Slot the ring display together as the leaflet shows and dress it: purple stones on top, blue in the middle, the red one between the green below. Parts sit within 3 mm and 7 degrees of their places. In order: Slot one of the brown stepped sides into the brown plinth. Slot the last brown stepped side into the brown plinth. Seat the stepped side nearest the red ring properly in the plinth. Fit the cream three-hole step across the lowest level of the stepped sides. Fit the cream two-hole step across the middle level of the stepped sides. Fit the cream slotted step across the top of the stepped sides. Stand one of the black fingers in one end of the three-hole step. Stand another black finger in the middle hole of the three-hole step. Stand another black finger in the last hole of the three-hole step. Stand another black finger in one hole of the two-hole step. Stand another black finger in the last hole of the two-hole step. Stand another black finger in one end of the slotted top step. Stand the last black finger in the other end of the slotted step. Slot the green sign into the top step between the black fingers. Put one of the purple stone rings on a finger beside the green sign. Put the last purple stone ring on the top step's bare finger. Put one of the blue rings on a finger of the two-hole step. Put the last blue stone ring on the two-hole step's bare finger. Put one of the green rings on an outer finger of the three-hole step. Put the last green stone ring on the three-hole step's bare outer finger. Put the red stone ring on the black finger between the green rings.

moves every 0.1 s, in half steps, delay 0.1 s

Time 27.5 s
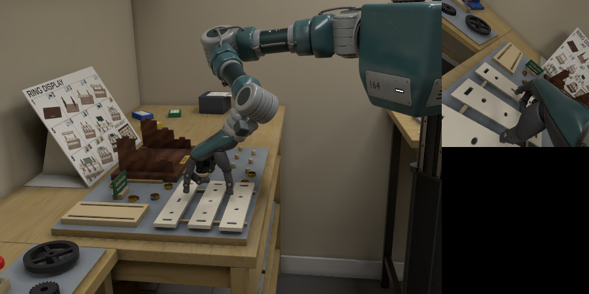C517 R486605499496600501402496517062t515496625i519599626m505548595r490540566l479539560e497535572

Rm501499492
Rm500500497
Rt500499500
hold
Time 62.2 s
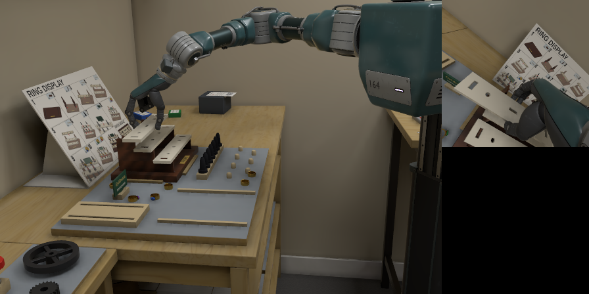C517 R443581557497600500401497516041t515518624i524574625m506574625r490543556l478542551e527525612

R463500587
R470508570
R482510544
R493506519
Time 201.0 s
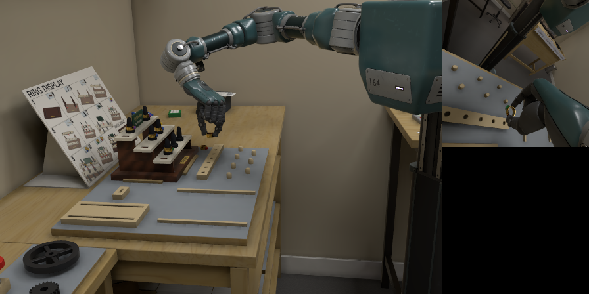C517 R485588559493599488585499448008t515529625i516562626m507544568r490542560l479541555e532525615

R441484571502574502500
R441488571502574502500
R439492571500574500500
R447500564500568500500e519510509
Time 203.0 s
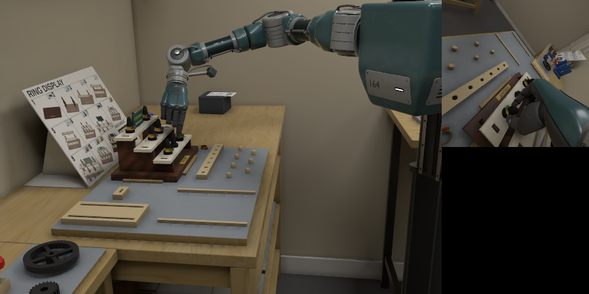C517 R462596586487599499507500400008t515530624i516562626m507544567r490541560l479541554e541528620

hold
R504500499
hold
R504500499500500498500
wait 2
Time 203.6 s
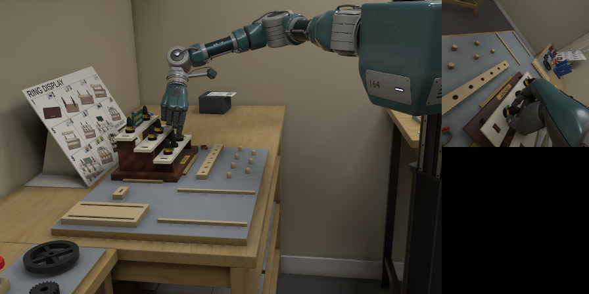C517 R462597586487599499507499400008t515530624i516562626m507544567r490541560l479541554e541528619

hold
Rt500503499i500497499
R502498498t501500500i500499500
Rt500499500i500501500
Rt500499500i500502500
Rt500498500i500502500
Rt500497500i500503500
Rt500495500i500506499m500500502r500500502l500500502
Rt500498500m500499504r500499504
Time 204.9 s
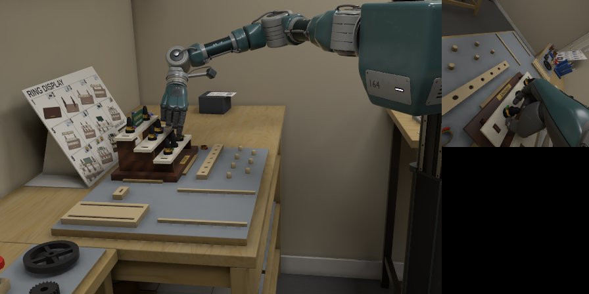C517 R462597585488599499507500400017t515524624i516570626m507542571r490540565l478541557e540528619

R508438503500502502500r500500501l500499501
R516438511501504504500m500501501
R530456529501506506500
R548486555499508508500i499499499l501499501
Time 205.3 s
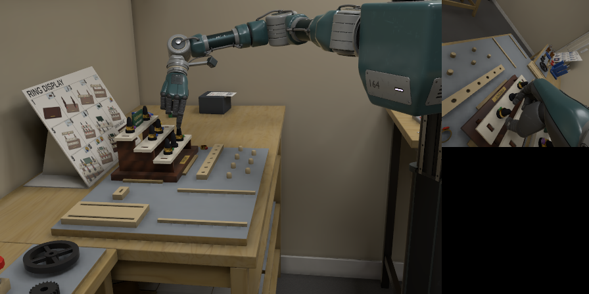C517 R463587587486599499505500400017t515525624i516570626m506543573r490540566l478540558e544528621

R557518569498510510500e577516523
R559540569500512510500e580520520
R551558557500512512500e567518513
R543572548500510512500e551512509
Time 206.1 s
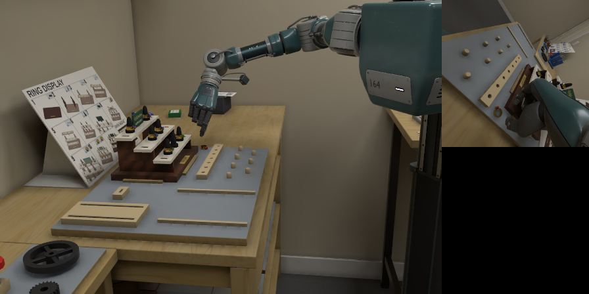C517 R479603606473596501492499400017t515525624i515569625m506544574r490540566l479539559e568533627

hold
R502498498
hold
hold
hold
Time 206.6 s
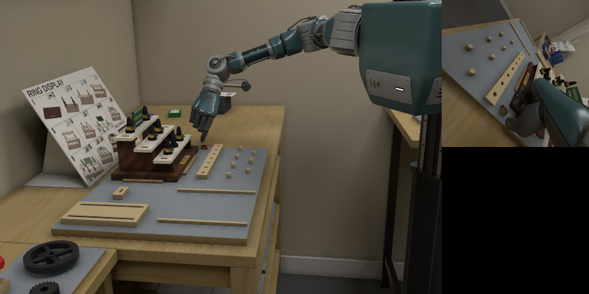C517 R479606607472596502490499400017t515525624i515569625m506544574r490540566l479539559e568533627

R501498496
R499498496
hold
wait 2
R502514498
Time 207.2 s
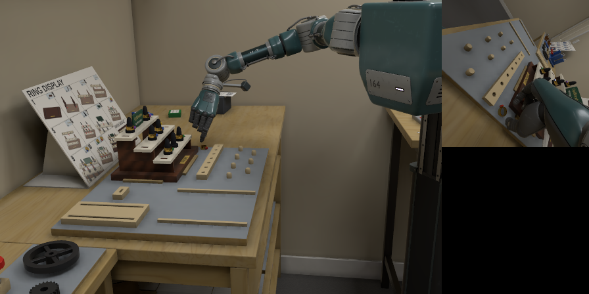C517 R479606607472596502490499400017t515525624i515569625m506544574r490540566l479539559e568533626

R502530498
R502536498
R500528498
R502516498
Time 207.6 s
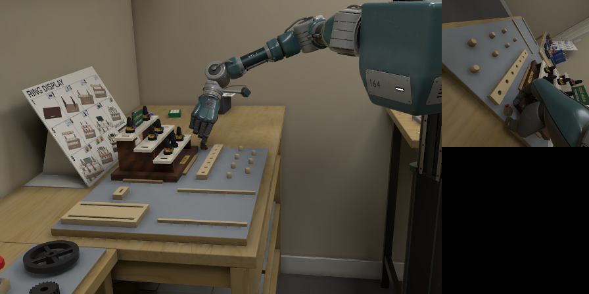C517 R479612607472596502491499400017t515525624i515569625m506544574r490540566l479539559e566533626

hold
hold
hold
Rt500505500i500496500
hold
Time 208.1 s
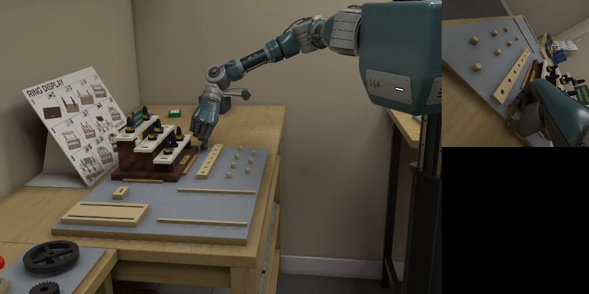C517 R479613607472596502490499400016t515525624i515569625m506544574r490540566l479539559e565533626

Rt500505500
Rt500504500i500496500
Rt500499500i500496500
hold
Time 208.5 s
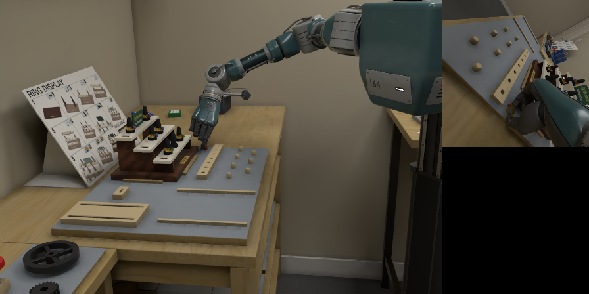C517 R479613607472596502490499400010t515530625i515565625m506544574r490540566l479539559e565533626

Rt500504499
Rt500506499i500497499m500500498r500500498l500500498
R500482498500496500500m500500497r500500497
R499454494500488500500i501496499m500500497l500500497e500502500
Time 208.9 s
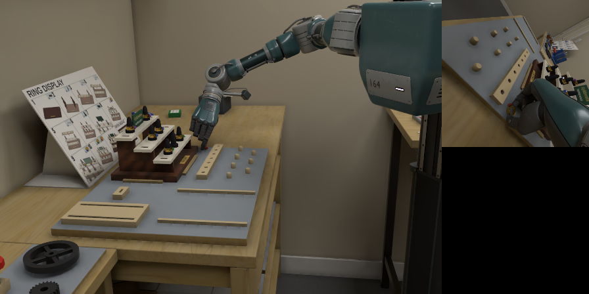C517 R479613607472596502491499400009t515530624i515564625m506544573r490540565l479539558e565533626

R494424485500478500500m500500497r500500497l500501498e496500499
R489408472500470500500m500500497r500501498l500501498e482498497
R479408456500464500500
R468420438500462500500
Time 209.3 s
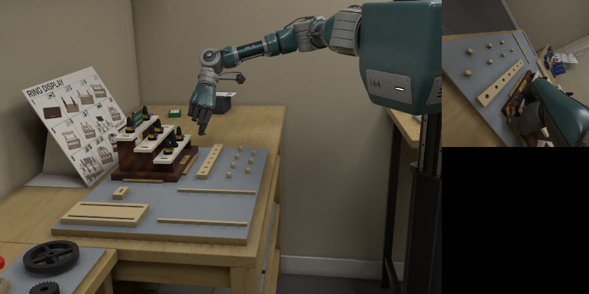C517 R477598603472596497507499400008t515530624i516564625m506544569r490541562l479540555e565533626

R460436424500462498500
R456450415500462498500r499500499
R455466409500462500500
R455480405500462500500
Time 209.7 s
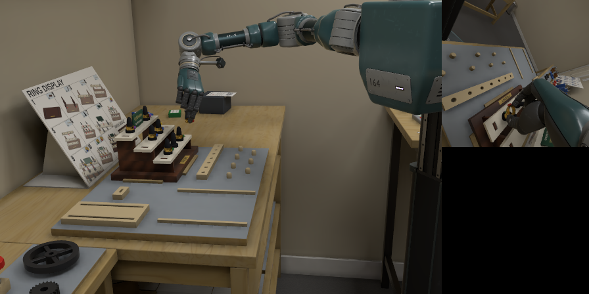C517 R469586588474596490534499406008t515530624i516564625m506544568r490541561l478540555e551529623

R460494414500466500500t501504499
R467510432500472500500
R481514456500482502500
R495508481500492502500
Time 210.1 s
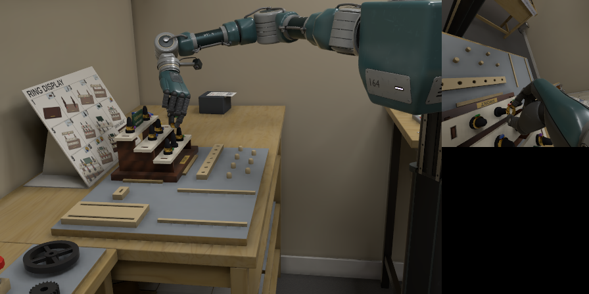C517 R460586572477596485554500416008t516530624i516564625m506544568r490541561l478540555e534525616

R503500494
hold
hold
R502504498500500498500
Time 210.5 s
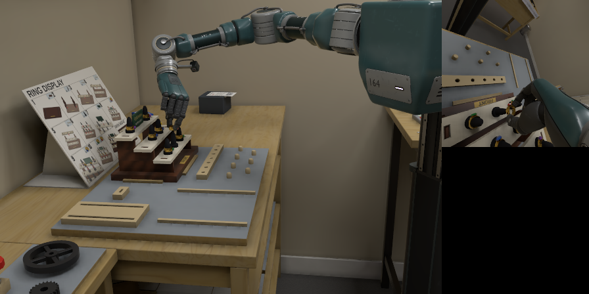C517 R460586571476596484555500417008t516530624i516564625m506544568r490541561l478540555e532525615

R502512500
R502524500500500498500
R502532500
R502536498
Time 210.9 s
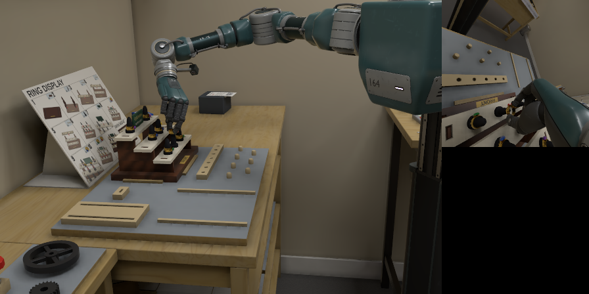C517 R460590571478596484555499417008t516530624i516564625m506544568r490541561l478540555e531525614

R502532498
R504526499
R504516499500500500500
R504508499
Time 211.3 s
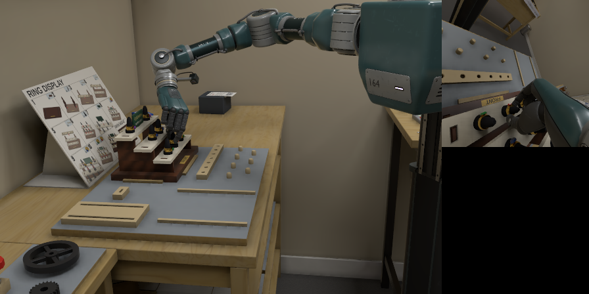C517 R460596571478596484555499417008t516530624i516564625m506544568r490541561l478540555e529526613

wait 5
R504498499
hold
hold
hold
Rt500502500i500498500
Rt499500500i500499500
Rt500499500i500501500
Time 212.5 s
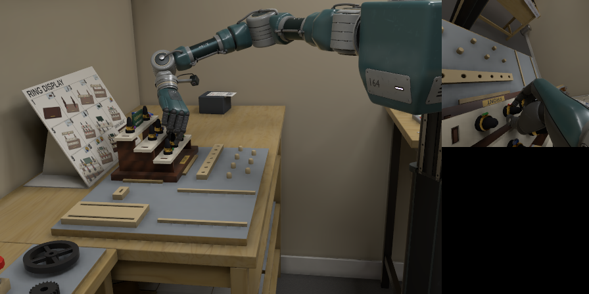C517 R460597571478596484555499417009t516530624i516564625m506544568r490541561l478540555e529526613

Rt500498500i500502500
Rt500498500i500503500
Rt500497500i500503500
R504496499t500492500i500508500m500500502r500500502l500500502
Rt500492500r500499503l501499503
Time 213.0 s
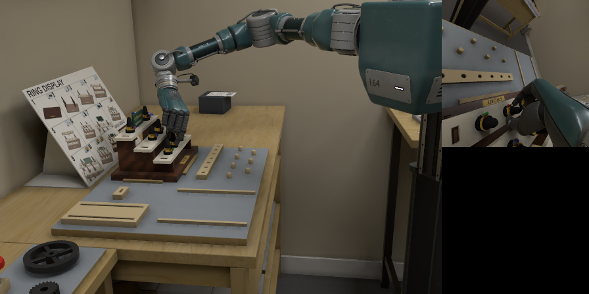C517 R460597571478596484555499417013t515527625i516567626m506544568r490541561l478540555e529526613

Rm500500502
Ri499502500m500500504r500500502l501499502
Rr500500502l500500502
hold
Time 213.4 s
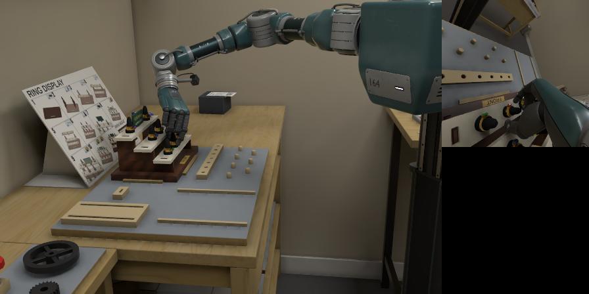C517 R460596571478596484555499417024t515520625i515574626m506544571r490540564l479539558e529526613

R502482498500498498500m500500501r500500501
R503454496503494496500
R509430483505490493500
R519422463510484490500
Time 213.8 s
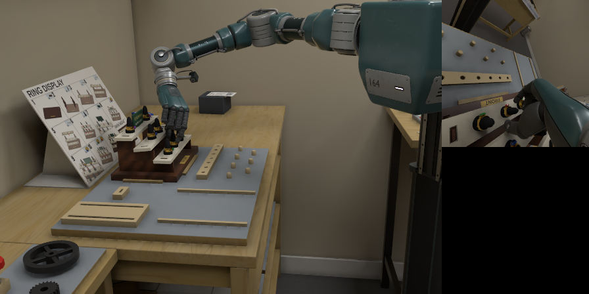C517 R460593571479597484557499418025t515519625i515574626m506544574r490540566l478539560e529526613

R526428444512480488500
R530438430513480486500
R535450423513480486500
R540460420515480486500
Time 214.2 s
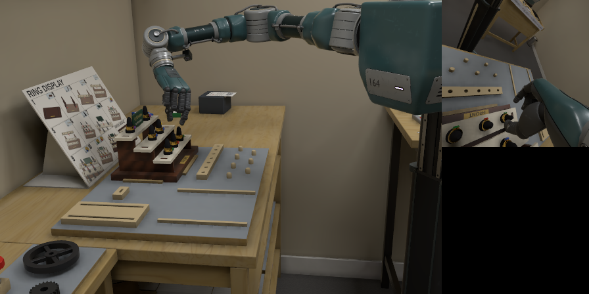C517 R464579561489599489566499425025t515519625i515574626m506544574r490540566l478539560e525523610

R539474424514480488500e463478465
R534488431512482490500
R524498451507488493500
R515502474
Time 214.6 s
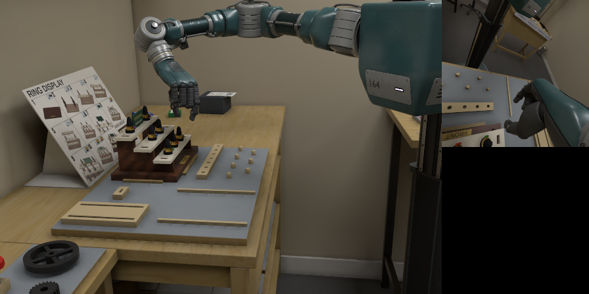C517 R471573546498600498576500435025t515519625i515574626m506544574r490540566l478539560e518519604

hold
R504498501500500500500
hold
hold
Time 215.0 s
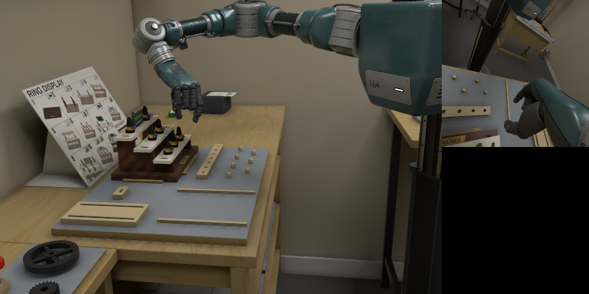C517 R473573543500600499577500437025t515519625i515574626m506544574r490540566l478539560e516519602

hold
hold
hold
hold
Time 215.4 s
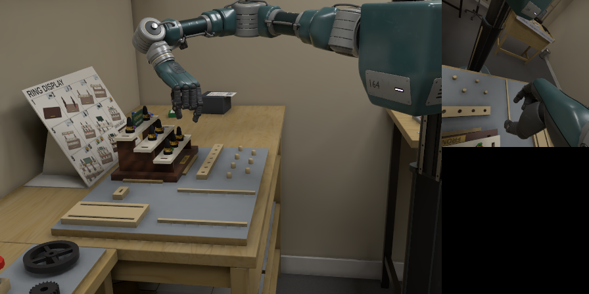C517 R473573543500600500577500437025t515519625i515574626m506544574r490540566l478539560e516519602

hold
hold
hold
hold
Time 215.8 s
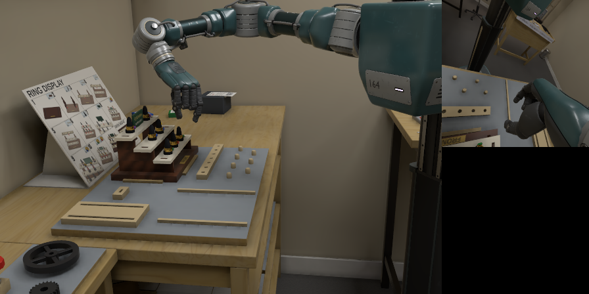C517 R473573543500600500577500437025t515519625i515574626m506544574r490540566l478539560e516519602

done
